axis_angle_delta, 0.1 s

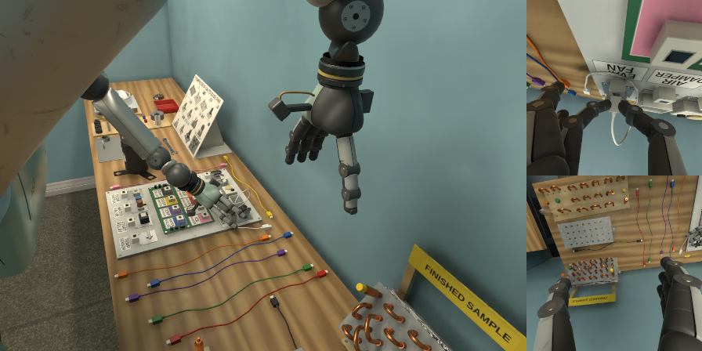R 538 -148 522, 0 0 -100, 0 100 0, 126, tips 0 -75 145, 23 74 147, 0 74 147, -23 74 147. L 561 396 55, 72 -8 -69, -1 99 -12, 8, tips 0 15 143, 23 -77 145, 0 -11 146, -23 -77 145. Base. Camera 262 -538 807, 34 78 -53, 92 -38 5

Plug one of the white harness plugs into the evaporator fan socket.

right position: 0.1 0.1 0.0; rotation: -0.84 0.54 0.01 0.1
left position: -0.3 0.0 -1.1; rotation: 0.15 0.97 -0.18 0.9; gripper: 0.0; thumb: 0.0 -3.8 -2.7; index: 0.0 0.0 0.0; middle: 0.0 5.4 -5.6; ring: 0.0 0.0 0.0
base: 0.0 0.0 0.0
